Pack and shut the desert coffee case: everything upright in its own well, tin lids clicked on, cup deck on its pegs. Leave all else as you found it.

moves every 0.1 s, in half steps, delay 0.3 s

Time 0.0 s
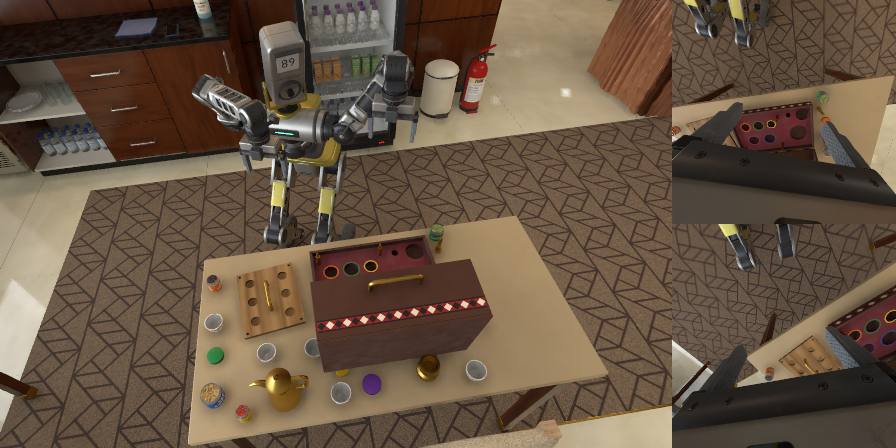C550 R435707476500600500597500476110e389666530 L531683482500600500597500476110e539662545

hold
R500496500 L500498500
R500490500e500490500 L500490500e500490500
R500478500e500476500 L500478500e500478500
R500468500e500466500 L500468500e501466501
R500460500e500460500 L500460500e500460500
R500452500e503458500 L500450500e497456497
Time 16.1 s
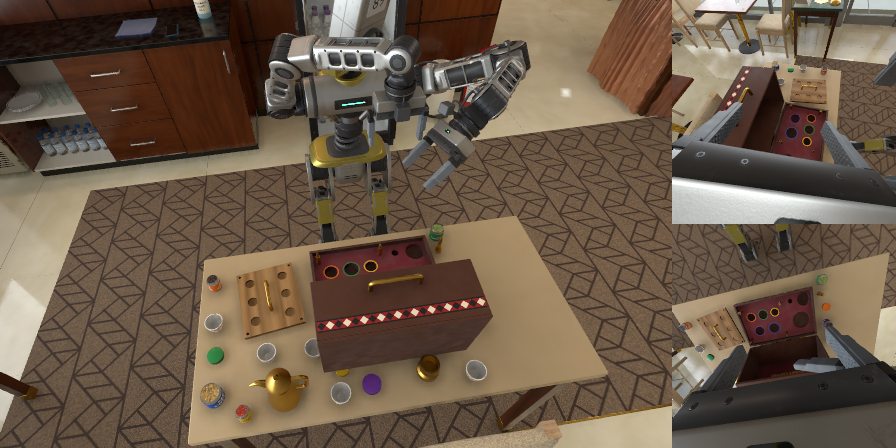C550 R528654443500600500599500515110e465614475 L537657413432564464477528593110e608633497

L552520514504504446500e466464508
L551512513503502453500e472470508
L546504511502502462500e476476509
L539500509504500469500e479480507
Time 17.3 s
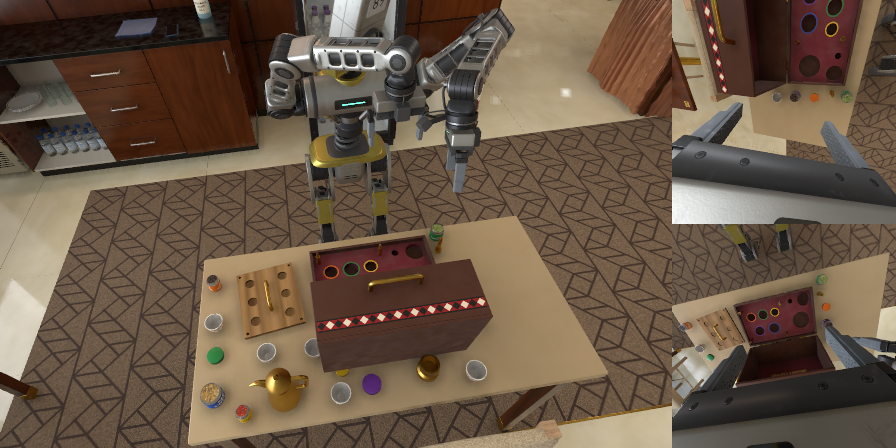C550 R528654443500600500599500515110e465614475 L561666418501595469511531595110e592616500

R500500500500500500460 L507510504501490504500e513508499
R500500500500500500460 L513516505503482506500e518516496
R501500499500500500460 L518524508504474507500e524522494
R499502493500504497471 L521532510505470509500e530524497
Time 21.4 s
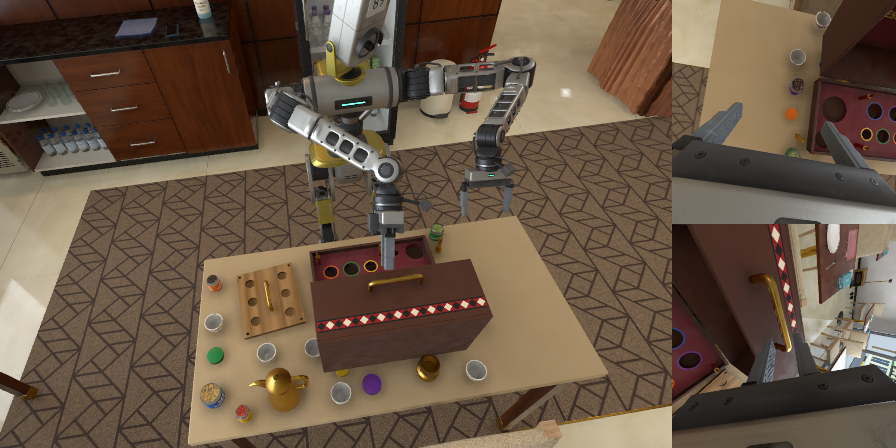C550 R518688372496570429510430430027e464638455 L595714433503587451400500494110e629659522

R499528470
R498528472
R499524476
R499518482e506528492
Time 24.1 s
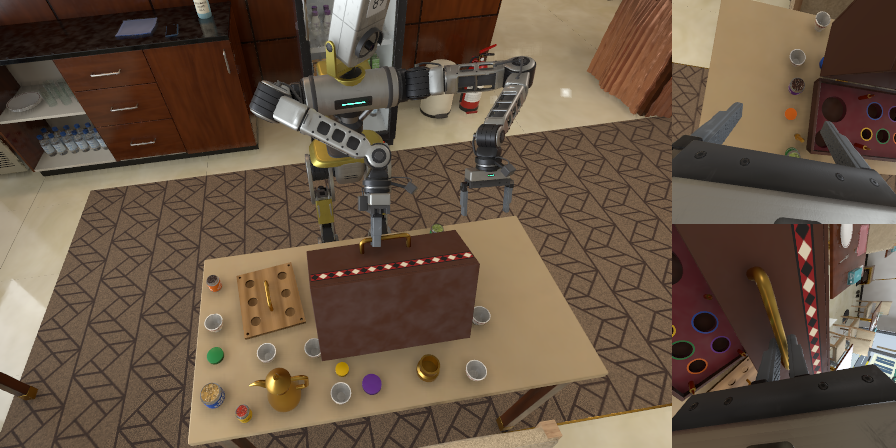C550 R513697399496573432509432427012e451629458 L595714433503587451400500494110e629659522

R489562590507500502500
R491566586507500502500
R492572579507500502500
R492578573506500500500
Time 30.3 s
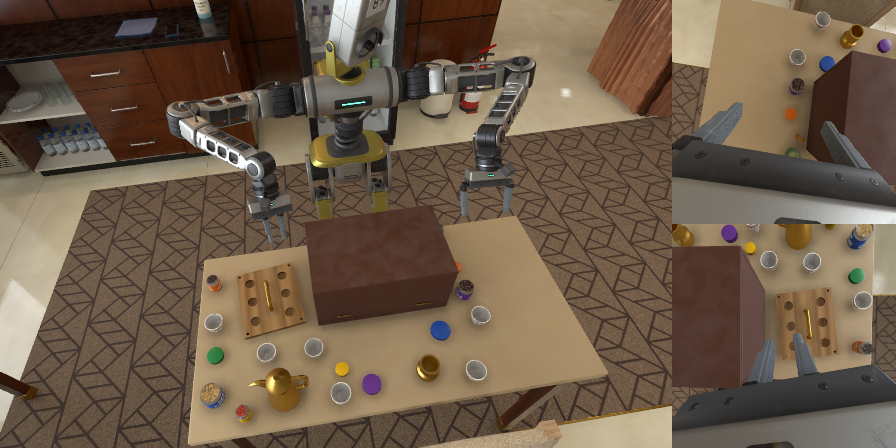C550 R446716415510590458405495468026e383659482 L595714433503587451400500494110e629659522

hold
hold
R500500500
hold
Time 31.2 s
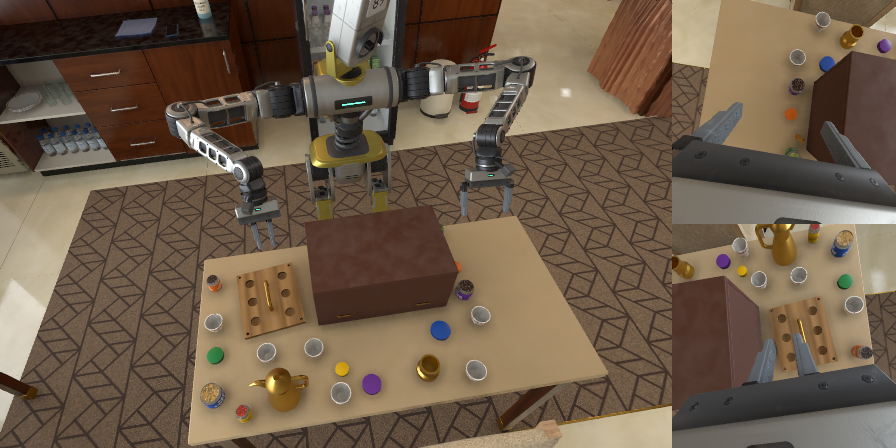C550 R440714409511587453403500476026e382661483 L595714432503587451400500494110e629659520

B557500501
B559500500
B558500500
B552500500
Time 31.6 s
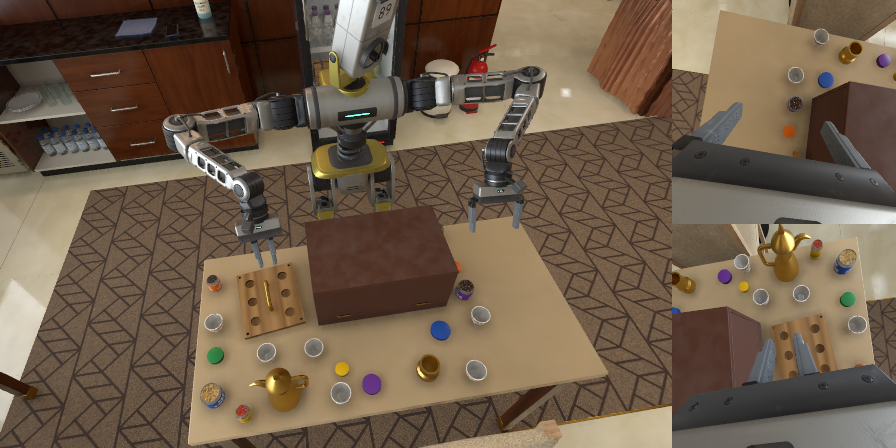C550 R444714388511587453403500476026e385661463 L599714411503587451400500494110e632659500

B542500501
B530500500
B515500500
hold
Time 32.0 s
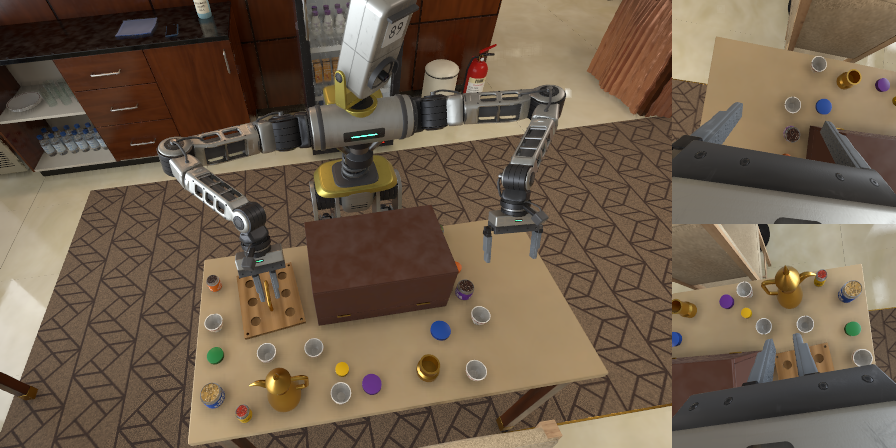C550 R447715365511588453403500476026e388661441 L602715388503587452400500494110e636659478

hold
hold
hold
hold
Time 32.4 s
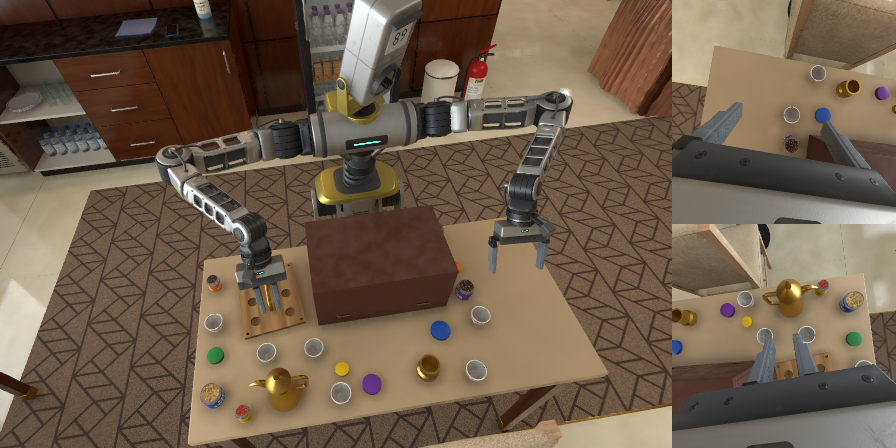C550 R448714362512587453403500476026e389661437 L603714385503587451400500494110e636659474

hold
R500502500500500500530 L499502499500500500460
R509510497503496500500 L496510490500500500460
R520522492507492502500 L489520480503498500460
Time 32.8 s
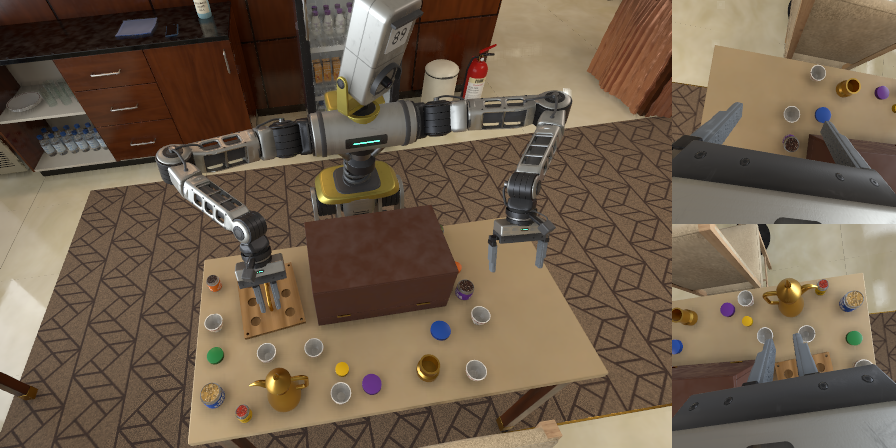C550 R448714362512587453403500476026e389661437 L603714385503587451400500493110e636659474

R536542485511486503500 L481536463
R549558479515480505500 L473552446506498500500
R559570475518476508500 L466564433507496502500
R566576473520474509500 L464568427507496502500
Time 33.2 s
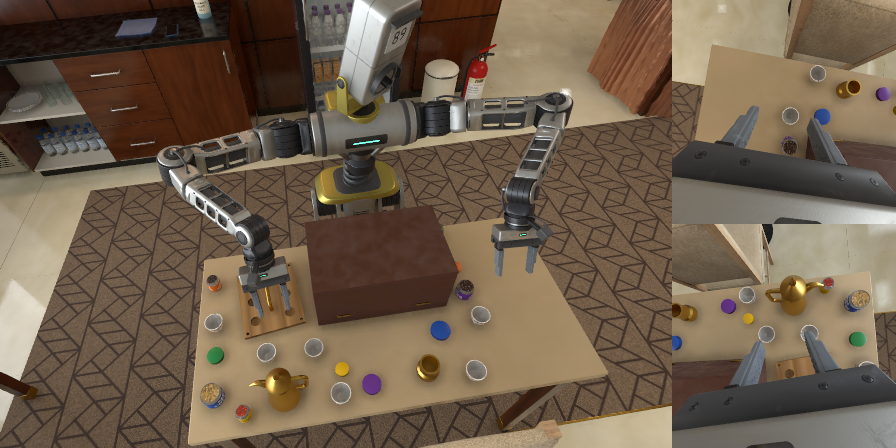C550 R451718361513589456404500472056e390660435 L601717382504588452400500493069e636658471

R566578473521472510500 L464570427506496500500
R566578473521472510500e588518424 L462570425506496500500e440520408
R564578472520472512500 L461570427506496500500e433528412
R564576472518472513500 L464570427506496500500
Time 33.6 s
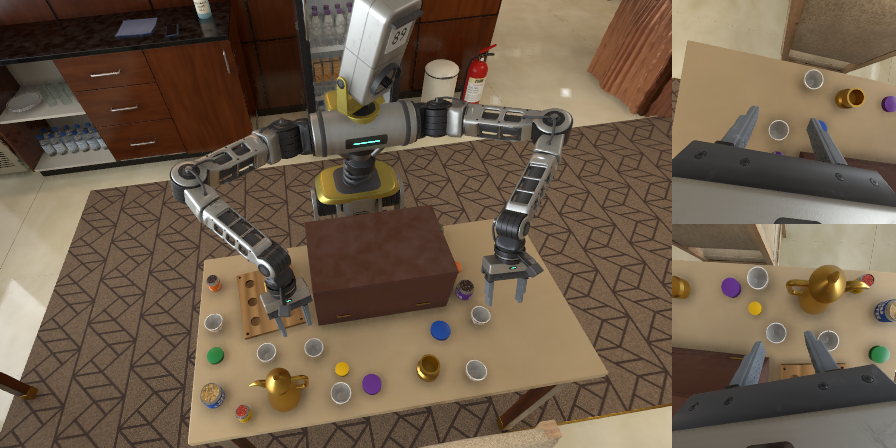C550 R465735355513596474412500453056e407661415 L593733365504591458401500490069e625659447

R563574473515474513500 L465568428507496502500
R557570473515476513500 L466564433507498502500
R547560477514478512500 L470554443504498502500
R539546483508482509500 L476542454503498500500
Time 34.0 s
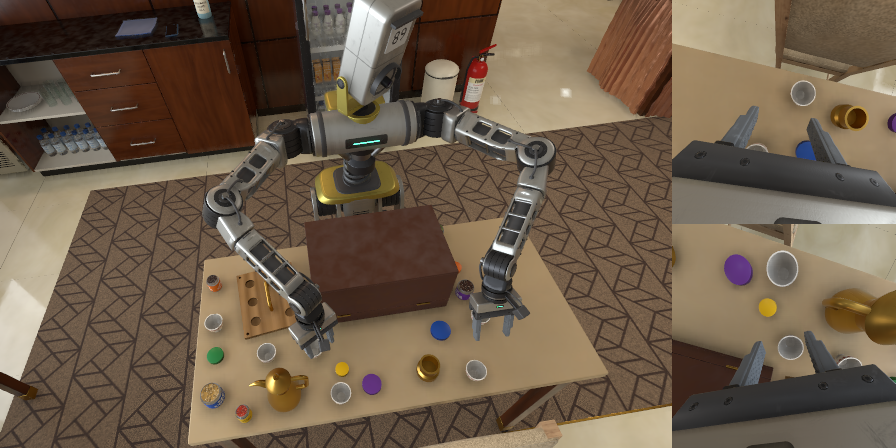C550 R478750350509599489422500437056e423666404 L586747352505592462401500487069e614664433

R526530487504488507500 L485528467501498499500
R514520492503494506500 L491518479
R506510494
R501502499500498500500 L499502496
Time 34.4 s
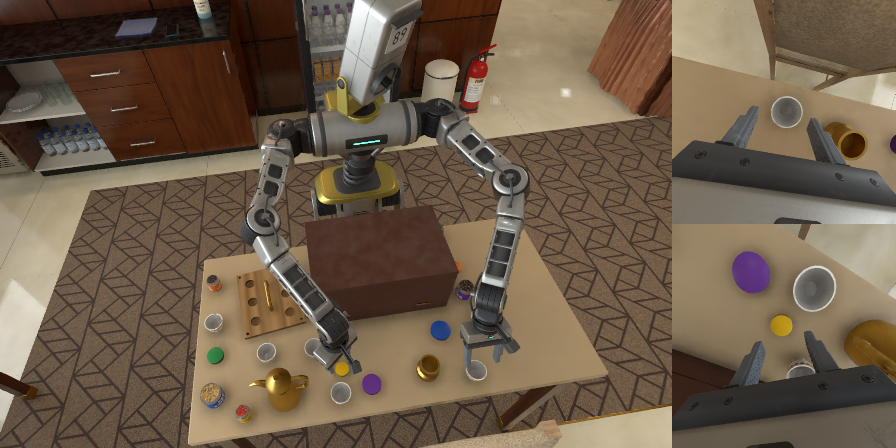C550 R488763345501600500433500426056e447679398 L580758339505594466401500485069e597678421

hold
hold
hold
R500514500 L500512500
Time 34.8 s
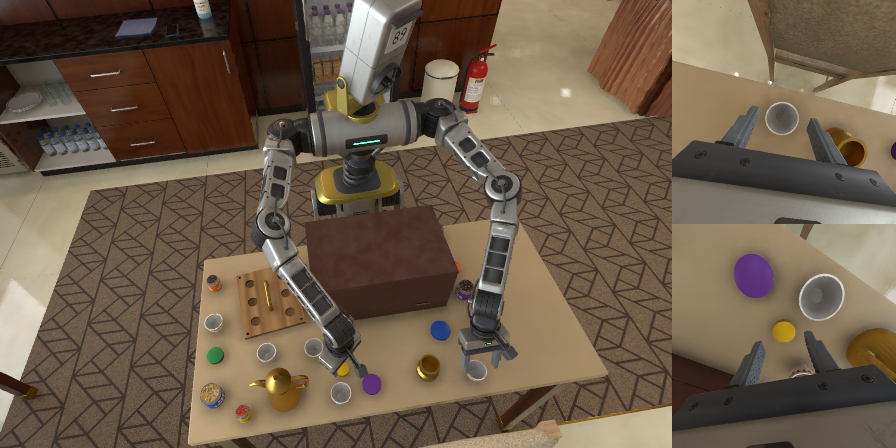C550 R489764345500600500434500425056e449681398 L579759338505594466401500485069e595679420

R499530501 L500524500
R500546503 L500534500
R499550501 L499536499
R499540501 L499532501
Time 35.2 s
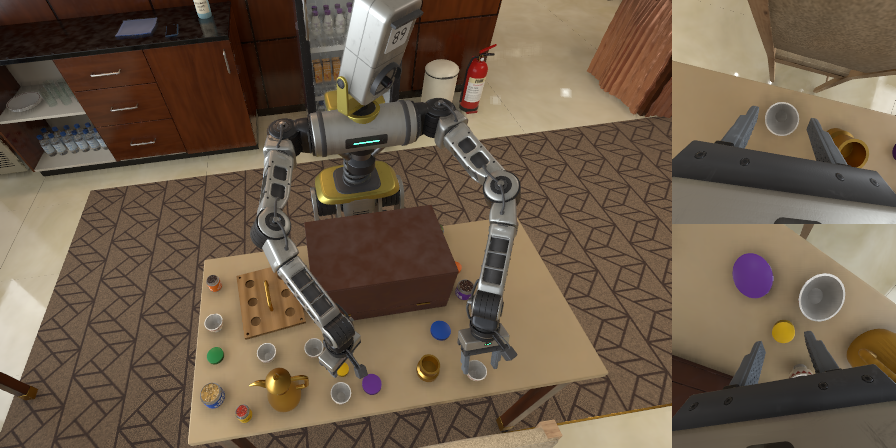C550 R489767345500600500434500425056e450683398 L579762338505594466401500485069e594681420

R500526500 L500520500
R500512500 L500510500
hold
hold
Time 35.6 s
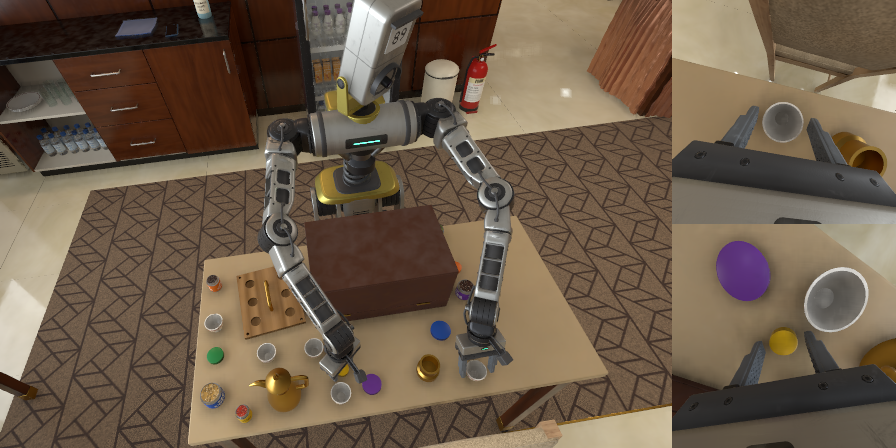C550 R489775345500600500434500425056e453688399 L579768338505594466401500485069e591685420

hold
R500500500
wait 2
R500502500500500500460 L500500500501500501460
R500502500500500500460 L500500500501500501460
R501500501500500500460 L500502500500500500460
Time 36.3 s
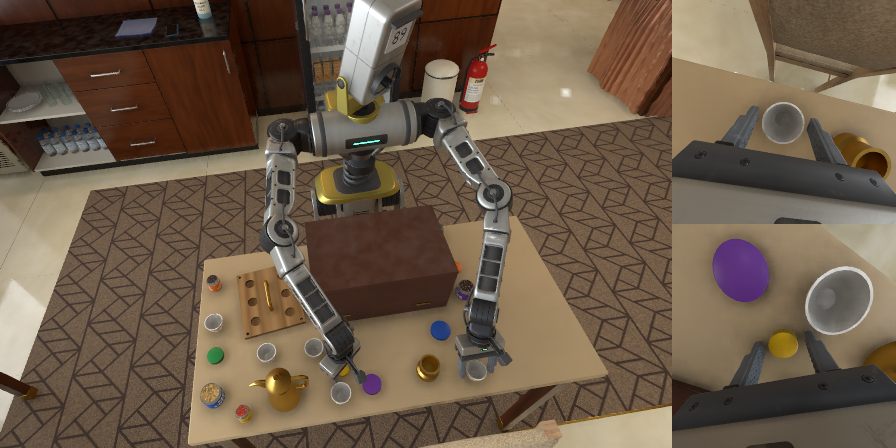C550 R489776345500600500434500425056e453689399 L579769338505594466401500485069e591686420

R501500501500500500490 L500500500499500499490
R500494500500500500490 L500494500500500500490
R499484499500500500490 L501484499500500500490
R496464501 L513474507
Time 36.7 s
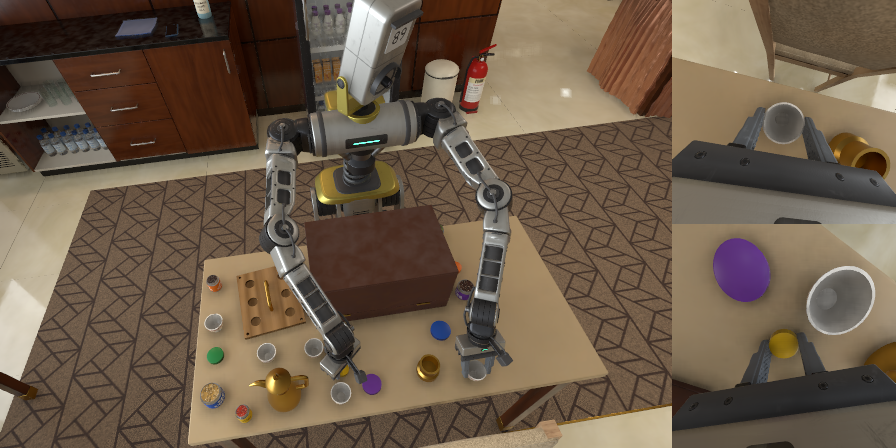C550 R489776345500600500434500425037e453689399 L579769338505594466401500485052e591686420

R487446507 L533470521
R468438516500496500500 L554478534
R445444530500492500500 L565492540
R427458539500490500500 L564504538
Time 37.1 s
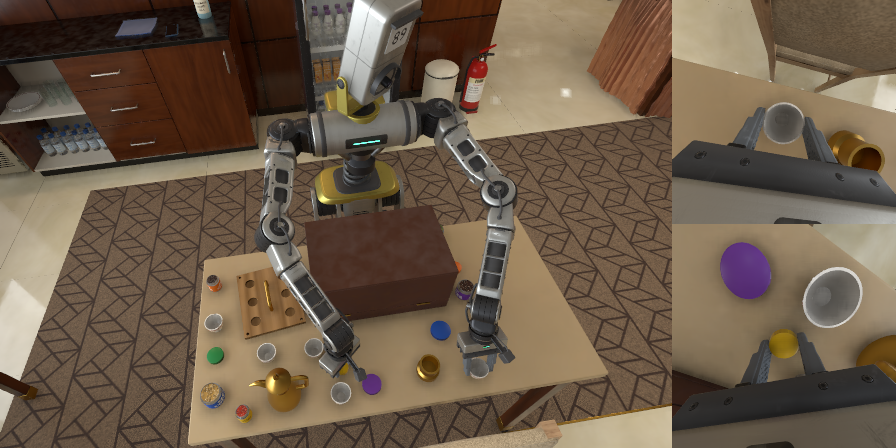C550 R488771345500600500434500425037e451686398 L581765339505594466401500485052e593683421

R418476545503490500500 L553508532
R415492545503488500500e416474530 L539510524
R414504546500488500500e423480535 L525508515e514496509
R420516543500490500500 L514506509
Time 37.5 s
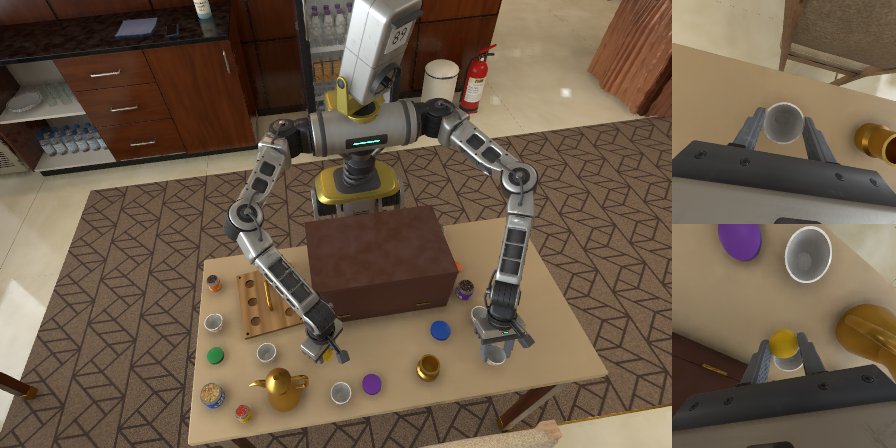C550 R473760353500600499439500420037e429674401 L595764348505594466401500485052e609679429

R430532539503492500500
R447544528501492501500
R467548518
R484540509500498500500
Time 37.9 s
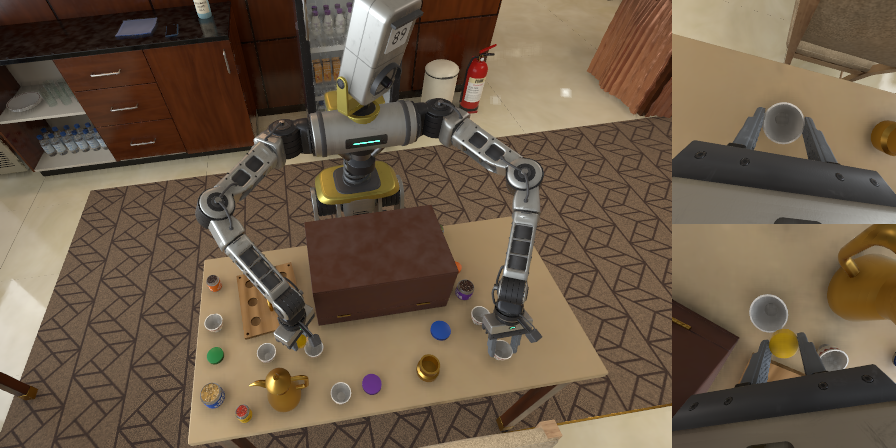C550 R456763362500600500446500416037e414672408 L599765350505594466401500485052e611678430

R493530504
R497516500 L500500500
R500508500
hold
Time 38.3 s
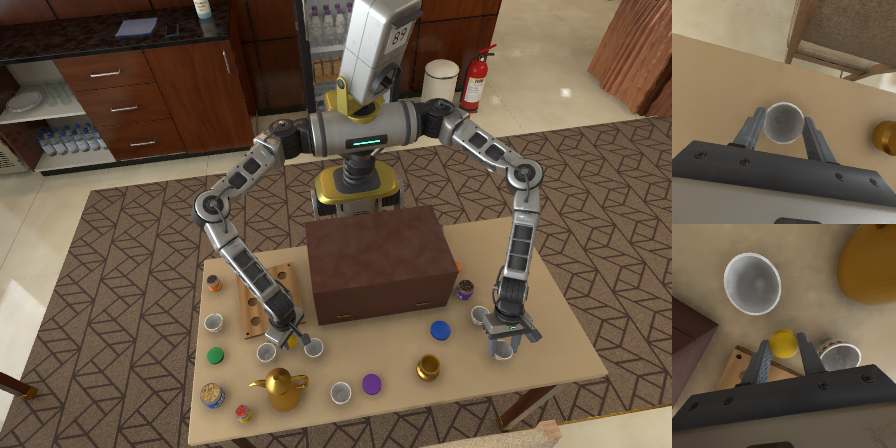C550 R451772365500600500448500415037e413676410 L599765350505594466401500485052e611678430

hold
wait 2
R500506500 L500508500
R500514500 L500516500
R500518500 L500518500
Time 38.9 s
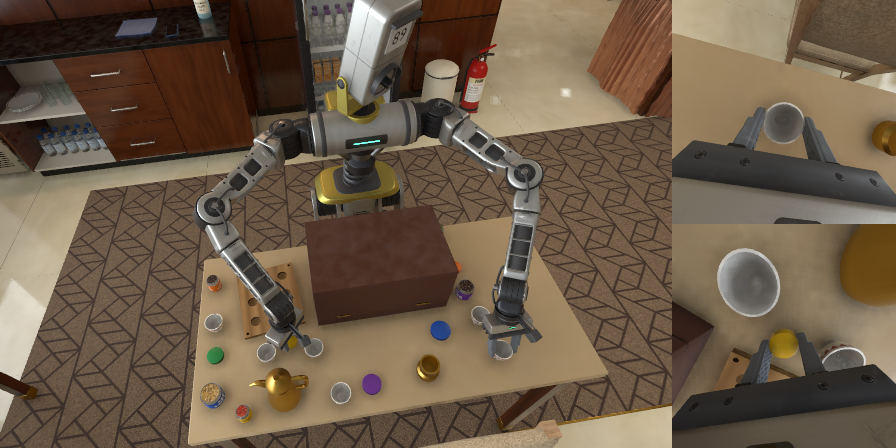C550 R451773365500600500448500415037e413676410 L599765350505594466401500485052e611678430

R500516500 L500514500
R500510500 L500508500
hold
hold
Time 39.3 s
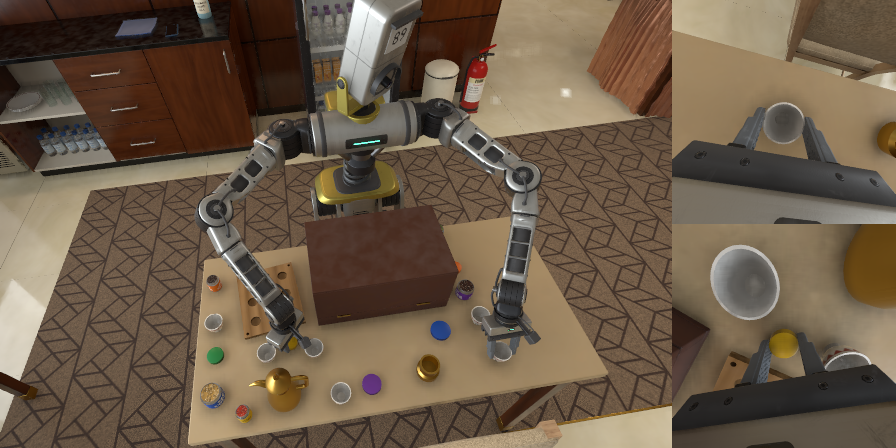C550 R451776365500600500448500415037e414678409 L599769350505594466401500485052e610680430

R500502500500500500532 L500502500500500500518
hold
hold
hold
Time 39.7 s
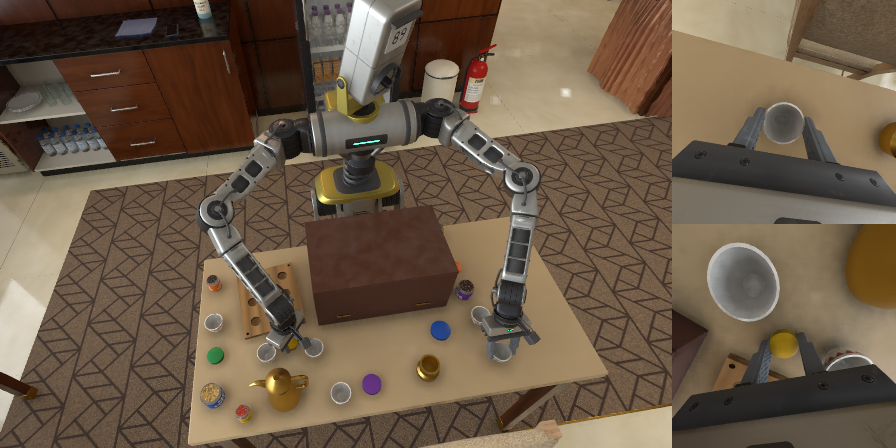C550 R451776365500600500448500415055e414678409 L599769350505594466401500485052e610681430

R500492500 L500492500
R500480500 L500480500
R506460492499504499500 L486464497503500500500
R517442481497512497500 L459454495506504500500
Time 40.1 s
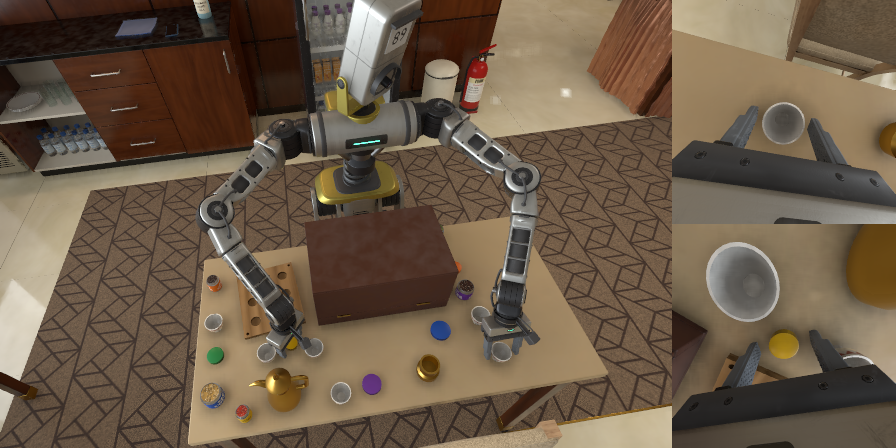C550 R451776365500600500448500415069e414678409 L599769350505594466401500485070e610680430

R531432468496520493500 L430458490507508502500
R542430457493528490500 L408472485510508502500
R549432450492532491500e523468486 L396484483510510502500
R552436448490534490500 L392490482511510500500
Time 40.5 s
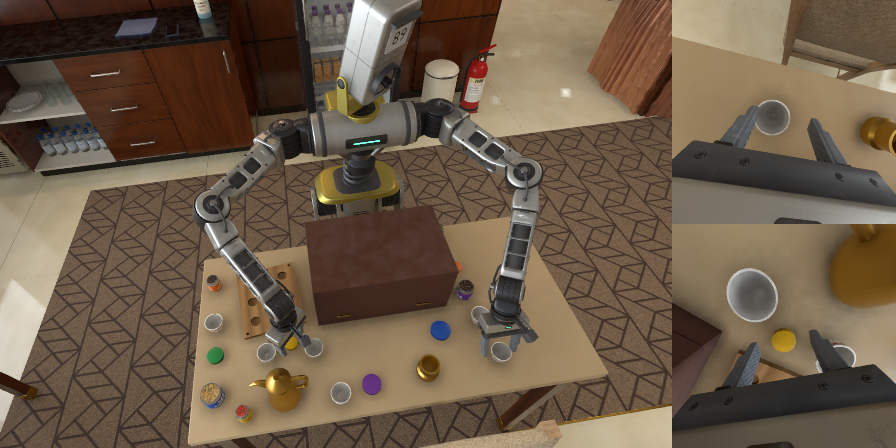C550 R454767362502600498443500418069e413675410 L593761349504595468401500487070e610677429

R551440446490534490500 L393492483511510500500
R549442448489534491500 L396492483508510500500
R549442448489534494500 L408494485508510500500
R549444448489532494500 L424496490508508500500
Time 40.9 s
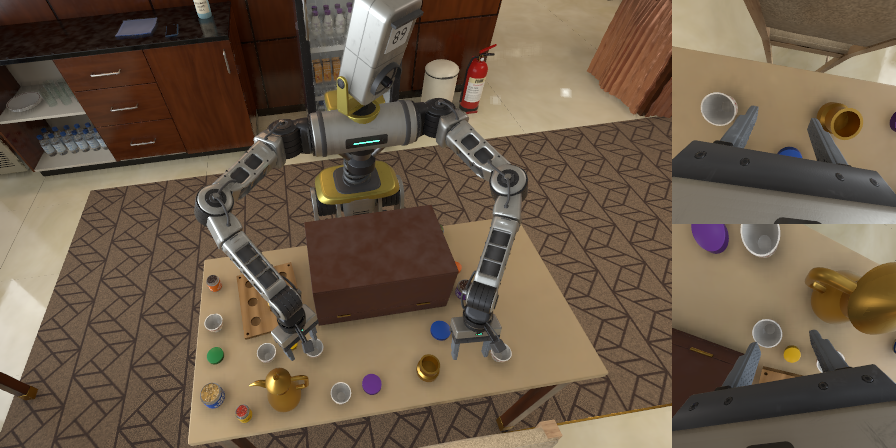C550 R466751350509599490423500436069e418668406 L568757345501597476400500495070e593677420

R548450446487532493500 L442498491506506500500
R547462447486534494500 L463498493503504500500
R547486447487534495500 L480500497
R547518450487532495500 L492500497
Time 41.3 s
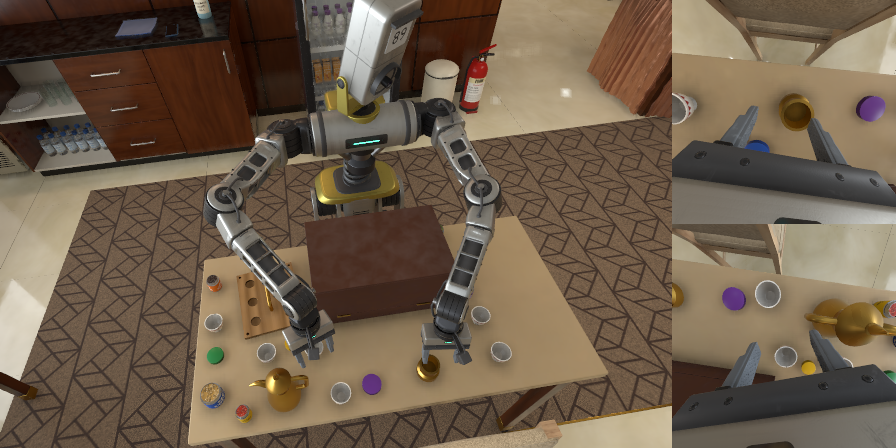C550 R477739339510597479409500458069e426664403 L551756342500598482400500501070e578679415

R538552459489526497500
R525578471492518500500
R513582482494510500500
R506572492497504500500
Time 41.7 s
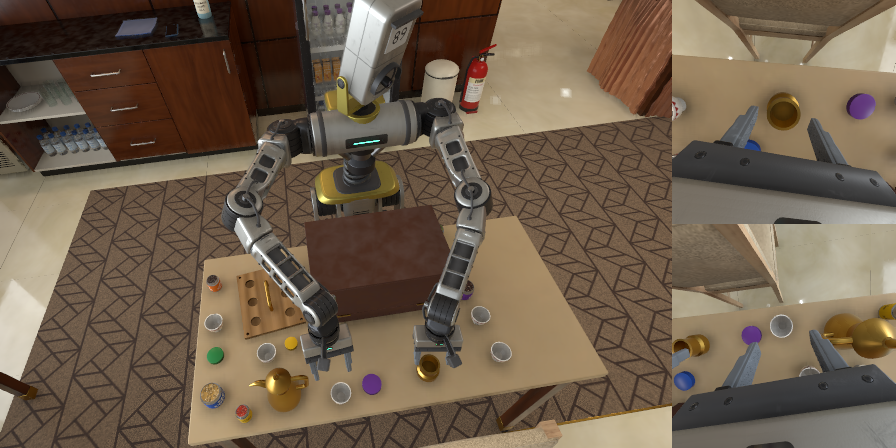C550 R486741328507595469402500480069e439667399 L548756342500598482400500502070e575680415

R501554499
R501538501
R500522500
R499510499
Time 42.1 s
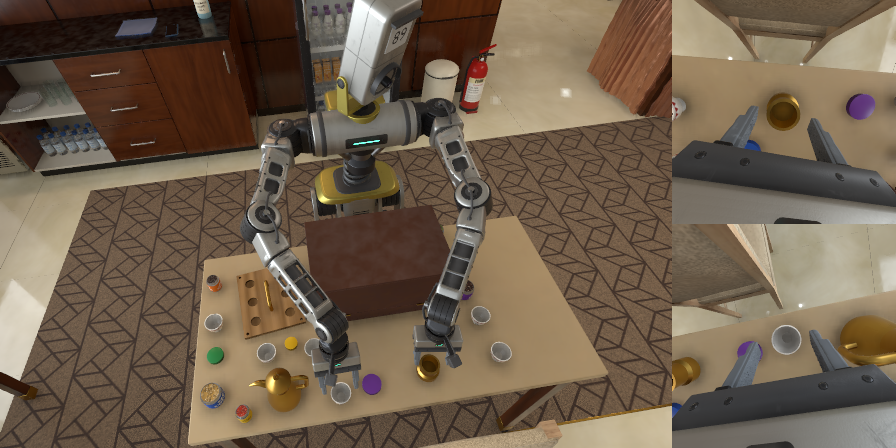C550 R488756326505594467401500485069e446677398 L548756342500598482400500502070e575680415

hold
R500500500
hold
hold
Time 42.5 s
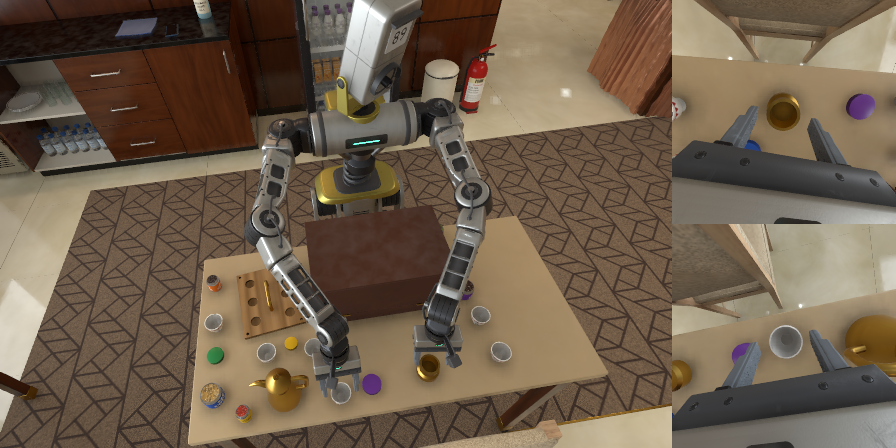C550 R488759326505594466401500485069e446679398 L548756342500598482400500502070e575680415

R500512500 L499510501
R500524500 L499522501
R501534499 L499534501
R500538500 L500538500
R500532500 L500532500
R500520500 L500522500
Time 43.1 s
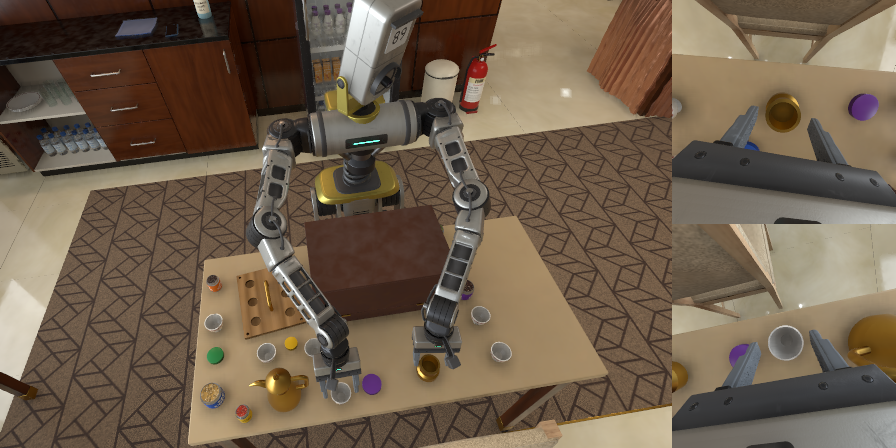C550 R488764326505594466401500485069e448682398 L548760342500598482400500502070e574683415

R501510501 L500510500
R500504500 L500504500
hold
L500502500
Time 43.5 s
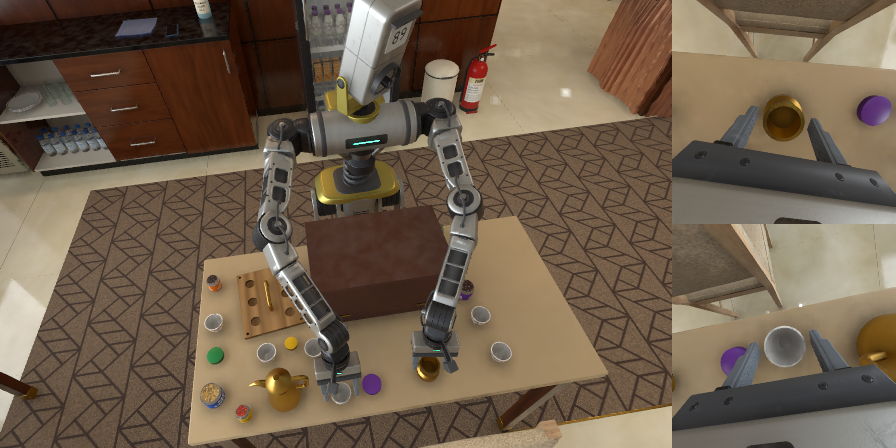C550 R488769326505594466401500485069e450685398 L548765342500598482400500502070e572686415

hold
L500500500
hold
hold
R500500500500502500460 L500500500500500500460
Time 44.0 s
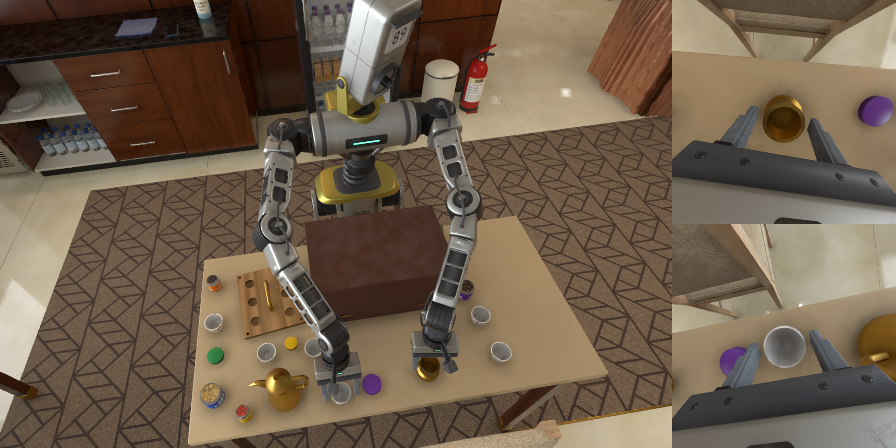C550 R488769326505594466401500485069e450685398 L548765342500598482400500502070e571687415

R500500500500502500460 L500500500500500500460
R500500500500500500460 L500500500500500500460
R500500500500500500490 L500500500500500500490
R500494500500500500490 L500494500500500500490
R500482500500500500490 L501482501500500500490
R496462510 L515466505
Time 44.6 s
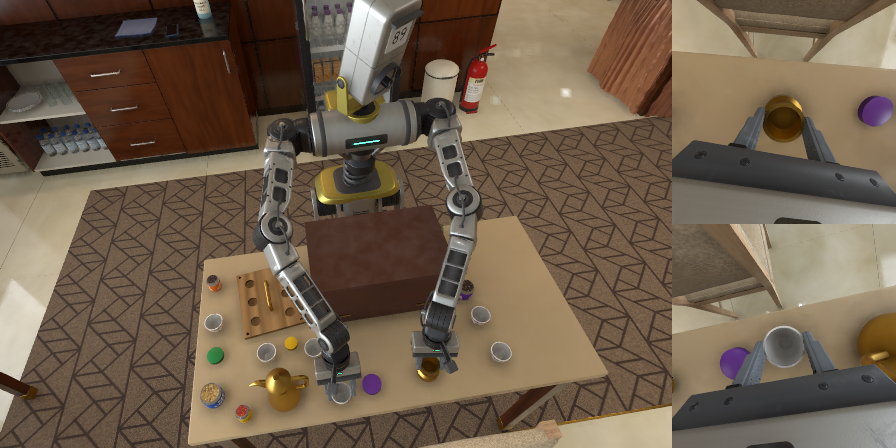C550 R488769326505594466401500485052e450685398 L548765342500598482400500502051e571686415

R489444529500502500500e452440499 L538452514
R485434551500504500500e439422503 L563448526
R478432567500504500500 L581458533
R473434576501504499500 L591470538e591456529
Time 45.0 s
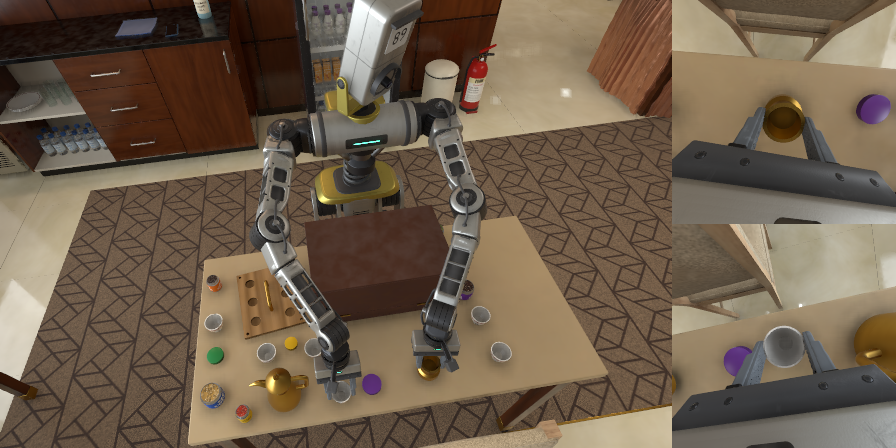C550 R488763327505594466401500485052e444678398 L550762343500598483400500502051e579681416

R470438578503506500500 L594478541e587466536
R461444578 L594480541
R450448575e414476543 L594484541
R435460565500498500500 L594484541
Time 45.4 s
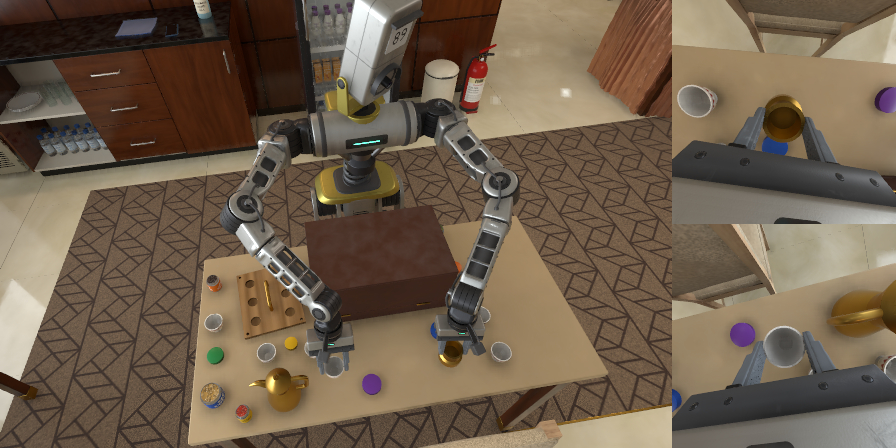C550 R483749341504594465401500488052e429662402 L568754350500598482400500502051e599673422

R421478553500494500500 L594484541
R422500557501484499500e413514566 L595490539
R432514570503476500500e416528571 L595494539
R444524583501472501500e425536574 L590504539
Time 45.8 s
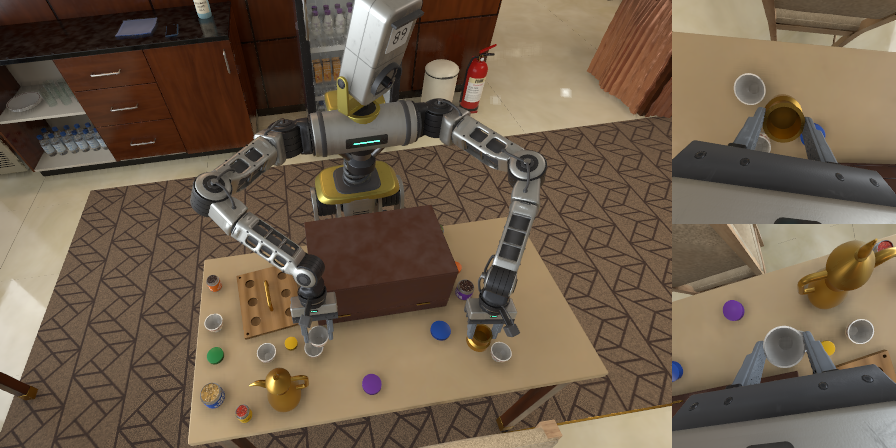C550 R471739356504594465401500488052e410659412 L588752359500598482400500502051e614670433

R455528589500470500500e434540579 L584516536
R462538585500470500500 L569530531e523512527
R470548578500472500500e457536568 L546538520e511502512
R477552560500478500500e470534550 L524534508e500514503
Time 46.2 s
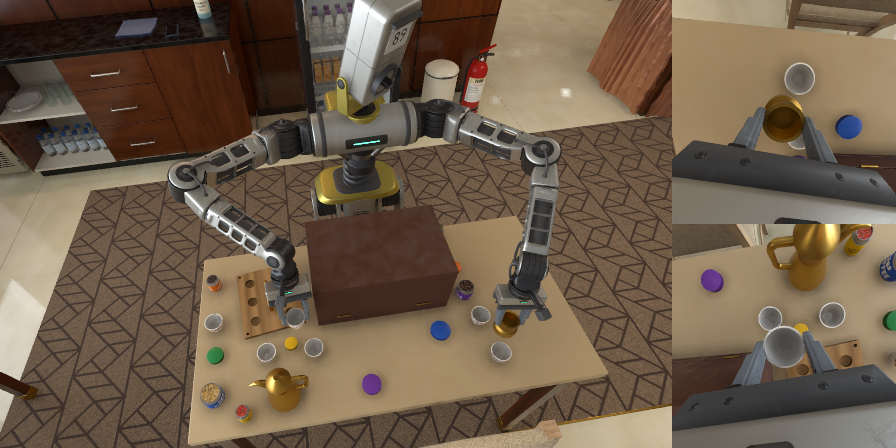C550 R457742372510594467404500471052e393666429 L608752368499598482400500502051e624671443

R483554541500488500500 L510528504
R491544522500494500500 L504514502
R496532510
R497518503
